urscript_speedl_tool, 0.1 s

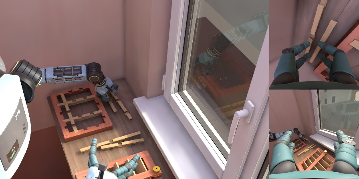R -47 856 657, 31 7 95, 94 13 -32, 112, tips 19 -66 131, 19 66 131, -19 66 131, -19 -66 131. L -104 1232 1310, 28 91 32, -63 42 -65, 19, tips 19 17 131, 19 -18 131, -19 -18 131, -19 18 131. Base. Camera 2076, 1 67 74, 100 -1 0

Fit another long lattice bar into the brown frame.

speedl(in_tool([0.000, 0.000, 0.000, 0.00, 0.00, 0.00]), a=5) # right
rq_move(0) # right
set_thumb([0.000, 0.000, 0.000]) # right
set_index([0.000, 0.000, 0.000]) # right
set_middle([0.000, 0.000, 0.000]) # right
set_ring([0.000, 0.000, 0.000]) # right
speedl(in_tool([0.032, -0.043, 0.056, -1.05, 0.24, 0.62]), a=5) # left
rq_move(212) # left
set_thumb([0.000, 0.000, 0.000]) # left
set_index([0.000, 0.000, 0.000]) # left
set_middle([0.000, 0.000, 0.000]) # left
set_ring([0.000, 0.000, 0.000]) # left
set_base([0.000, 0.000, 0.00])
